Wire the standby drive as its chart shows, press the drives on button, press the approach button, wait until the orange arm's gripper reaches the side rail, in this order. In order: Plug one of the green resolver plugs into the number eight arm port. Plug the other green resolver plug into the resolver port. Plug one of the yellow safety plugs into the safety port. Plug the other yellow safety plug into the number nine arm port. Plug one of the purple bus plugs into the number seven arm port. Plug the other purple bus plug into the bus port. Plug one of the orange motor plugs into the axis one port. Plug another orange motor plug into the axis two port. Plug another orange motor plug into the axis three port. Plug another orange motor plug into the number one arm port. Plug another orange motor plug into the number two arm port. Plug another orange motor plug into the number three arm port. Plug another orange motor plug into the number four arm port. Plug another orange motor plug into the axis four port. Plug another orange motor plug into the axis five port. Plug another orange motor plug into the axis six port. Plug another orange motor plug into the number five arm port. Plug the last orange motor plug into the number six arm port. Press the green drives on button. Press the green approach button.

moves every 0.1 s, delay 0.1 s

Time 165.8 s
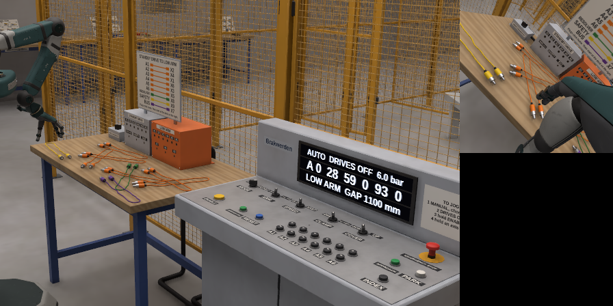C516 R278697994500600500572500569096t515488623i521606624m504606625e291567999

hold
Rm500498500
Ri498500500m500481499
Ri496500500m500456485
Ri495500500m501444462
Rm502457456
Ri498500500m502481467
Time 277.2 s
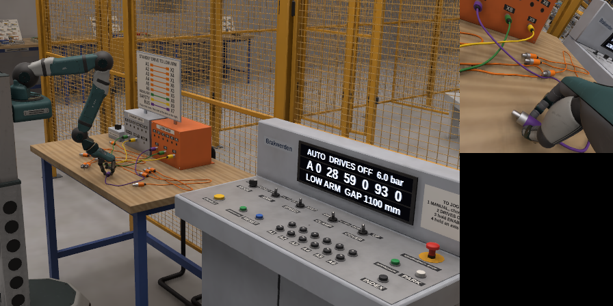C516 R352735975501598520600500494006t515531624i515561625m507543565e352601968

R500500500t500501500i500499500m500500501
Rt500499500i500501500
R500499500t500497500i500503500
Rt500495500i500504500
R500495500i500504500
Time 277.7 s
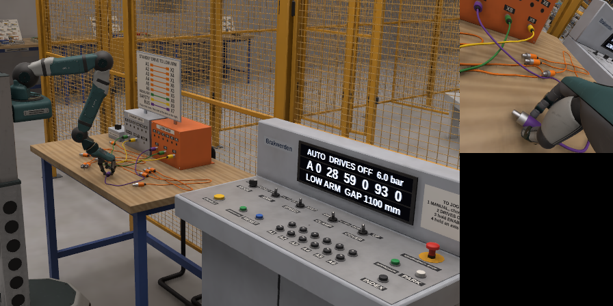C516 R352735975501598520600500494010t515529624i515563625m507544565e352601969

R500490500t500498500i500504500m500499503
R499485498500501500500i500503500m500500505
R498482493501503500500
R498484483502508499500t500499500m499500502
R497489474503513499500m499500502
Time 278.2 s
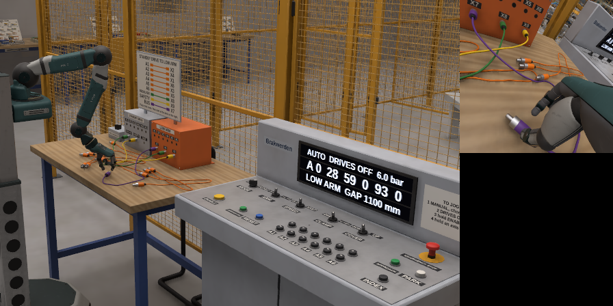C516 R352728973502598521600500491015t515526624i515568625m507543570e351595967

R497495480503510500500m499500502
R498499492501504500500m500500502
R500500498m500500502
Rm500500502
Rm500500502
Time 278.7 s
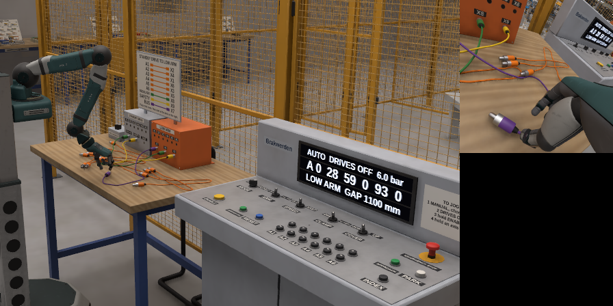C516 R351726967505597524598500479016t515525624i516568626m506543572e352594960

hold
R500504504502501498500m500501501
R499510512506502494500
R498515516508503493500
R498518512506502495500
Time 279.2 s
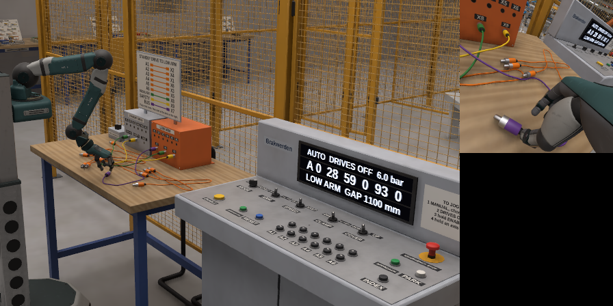C516 R351729970511595529597496477016t515525624i516568626m506544574e353598962

R499517507504501497500
R500514504
R501510502501500500500
hold
hold
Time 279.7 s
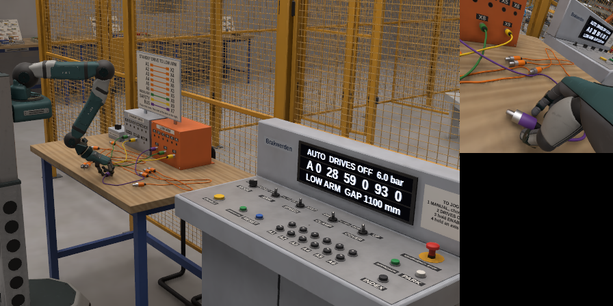C516 R351736973515593534597494475016t515525624i516568626m506544574e353611966

hold
R500501500t500503501i500495500
R500502500
Rt500504501i500495500
Rt500505500i500494500
Rt500506500i500494500
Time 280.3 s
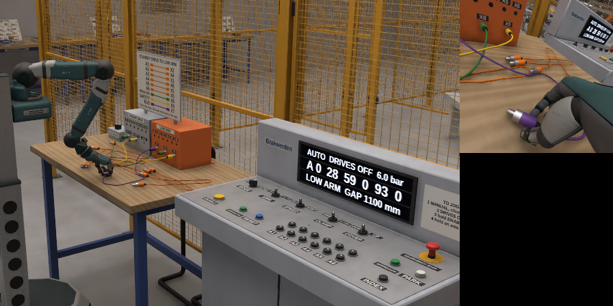C516 R350736973514593534597494475011t515528625i516563626m506544574e353610966

R502501500t499506500i500494500
R502493500t500506498i501495498
R502483501t501515495i503486495m500500498
R501472507503501502500t502520493i503481492m500500497
R502465516507503505500t501513496i501488496
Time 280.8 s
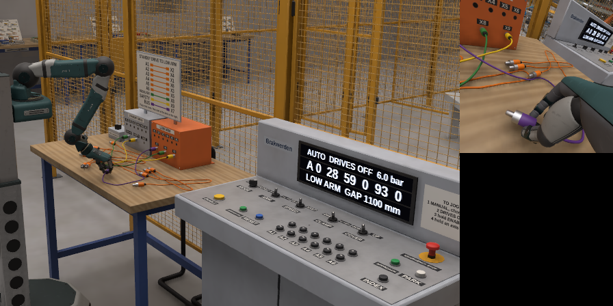C516 R351731974514593535597495475007t515530624i516560626m506544573e353607966

R504464527510505510500m500500497
R505464537513507513500t501513496i502487495m500500497
R505465542513509515500t502516495i503485494m500500497
R505466544512510516500t502519494i503482493m500500497
R506469546510510516500t502521493i503480492m500500497
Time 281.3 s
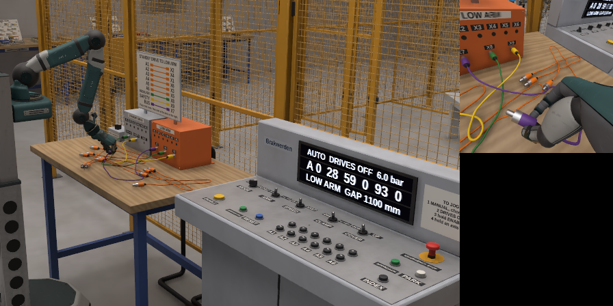C516 R353711992501585552591521464006t515530624i516559625m506544569e342578976

R507476548508510516500t503524492i504478491m500500497
R509491551507510515500t503526490i505476489m500500497
R511505554505509513500m500500497
R511515554503508512500m500500497
R511519553502509511500m500501498
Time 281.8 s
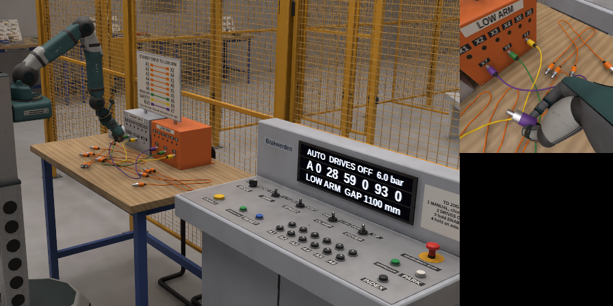C516 R358705999489576564573550454006t515531624i516559625m506544564e328565988

R511519552502510511500
R510519551501510510500
R511519551500510510500
R512519549499511509500
R514518542499509507500
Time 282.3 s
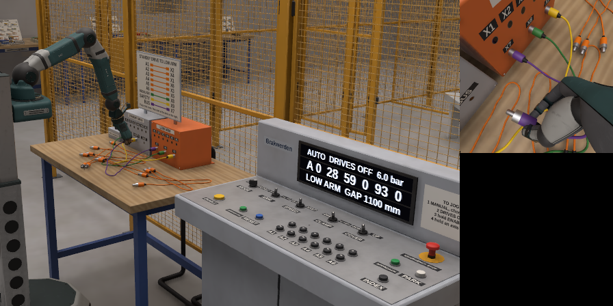C516 R364716999487573568552563442006t515531624i516559625m506545563e327578999

R515516533500506504500
R515512523500504502500
R514509513
R509505506
Rt503522492i504478491
